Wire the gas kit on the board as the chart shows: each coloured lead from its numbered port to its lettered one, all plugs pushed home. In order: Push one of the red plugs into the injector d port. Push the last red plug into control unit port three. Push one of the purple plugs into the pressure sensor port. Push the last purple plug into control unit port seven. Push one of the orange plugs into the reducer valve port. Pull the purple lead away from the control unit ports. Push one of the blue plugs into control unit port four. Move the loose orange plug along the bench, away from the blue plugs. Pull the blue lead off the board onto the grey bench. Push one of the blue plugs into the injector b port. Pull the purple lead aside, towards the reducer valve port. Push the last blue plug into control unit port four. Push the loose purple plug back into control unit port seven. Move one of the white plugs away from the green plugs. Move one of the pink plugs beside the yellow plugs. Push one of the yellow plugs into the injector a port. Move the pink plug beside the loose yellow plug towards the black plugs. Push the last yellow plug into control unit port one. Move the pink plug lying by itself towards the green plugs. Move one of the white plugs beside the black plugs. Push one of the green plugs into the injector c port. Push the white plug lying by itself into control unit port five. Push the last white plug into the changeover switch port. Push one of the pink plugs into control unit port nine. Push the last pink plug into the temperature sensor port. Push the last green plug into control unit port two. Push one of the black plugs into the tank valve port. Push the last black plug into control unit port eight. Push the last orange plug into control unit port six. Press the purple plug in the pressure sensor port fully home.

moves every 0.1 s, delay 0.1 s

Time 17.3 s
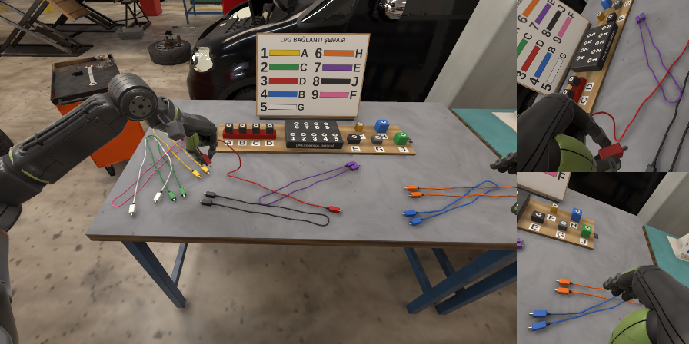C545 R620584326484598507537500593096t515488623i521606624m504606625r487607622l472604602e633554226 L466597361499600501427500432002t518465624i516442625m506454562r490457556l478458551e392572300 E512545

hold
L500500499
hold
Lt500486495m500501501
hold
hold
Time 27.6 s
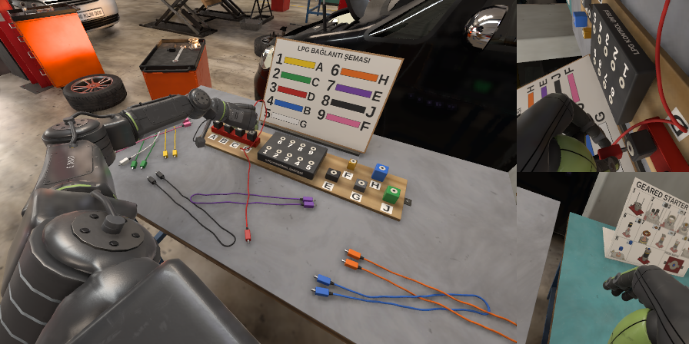C545 R651584253489598514578500562096t515488623i521606624m504606625r487607622l472604602e614554160 L493614420526563574406499534002t516465624i516442625m506455563r490457556l478458551e418567334 E542545

L500503499
hold
hold
hold
hold
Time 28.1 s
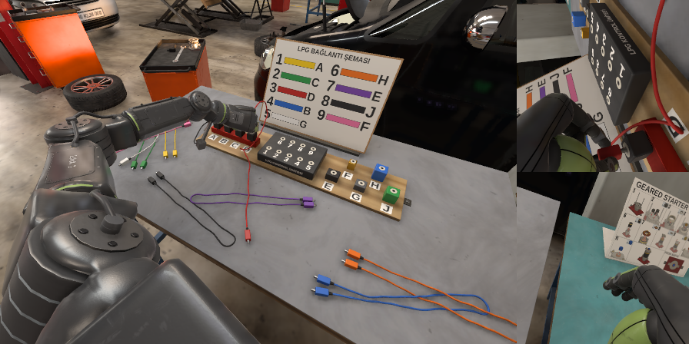C545 R651584254489598514578500562096t515488623i521606624m504606625r487607622l472604602e614554161 L494615421526562574406499534002t515465624i516442625m506455563r490457556l478458551e418567335 E542545

Lt503485495i503516494
L499501500t503481493i504520492
L498502500t503478491i504523490
L497504500t503475490i503526488
L496505501t503473488i502529485
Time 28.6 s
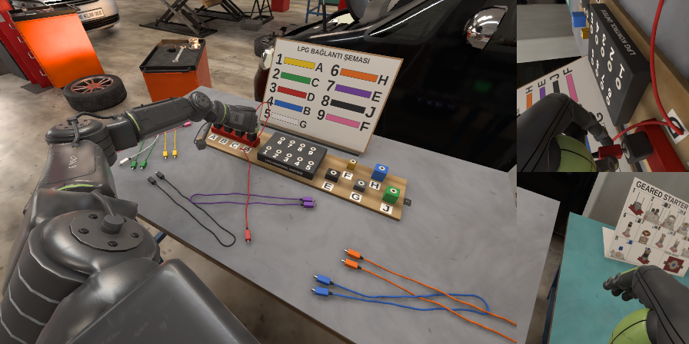C545 R651584254489598514578500562096t515488623i521606624m504606625r487607622l472604602e614554161 L494616421526562574406499534001t515464624i519442626m506455563r490457556l478458551e418568335 E542545

L496505502t505472488i503531484
hold
Li505530484
hold
hold
